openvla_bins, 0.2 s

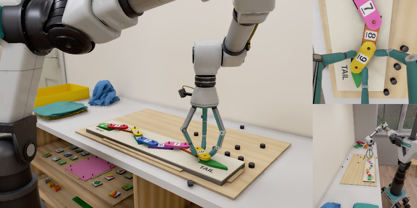R 143 143 830, 2 97 26, 95 -9 29, 43, tips 0 -27 200, 26 15 199, -23 14 199. Base. Camera 409, -2 -96 -26

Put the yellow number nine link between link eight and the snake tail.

128 131 129 128 128 128 42 128 128 128 128 128 128 127 128 128 128 128 128
